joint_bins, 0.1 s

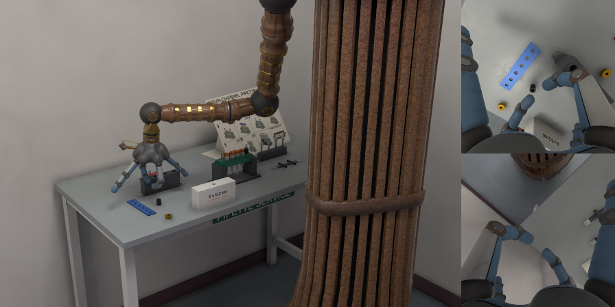R joints 59 -12 -57 120 -11 -113 -32, 471 -204 169, 0 -1 -100, 91 42 0, 32, tips 0 -25 163, 146 0 157, 0 26 163, -146 0 157. L joints -17 27 106 102 -22 -91 108, 291 654 70, 5 5 -100, 93 36 7, 29, tips 0 24 163, 146 0 158, 0 -24 162, -145 0 158. Torso joints 590. Base. Camera -1631 800 909, 91 -21 -35, -23 -97 -1

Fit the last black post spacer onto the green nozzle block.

128 128 128 128 128 128 128 42 128 128 128 128 128 128 128 128 128 128 128 128 129 131 133 127 124 129 141 37 128 128 128 128 128 128 128 128 128 128 128 128 128 128 128 128
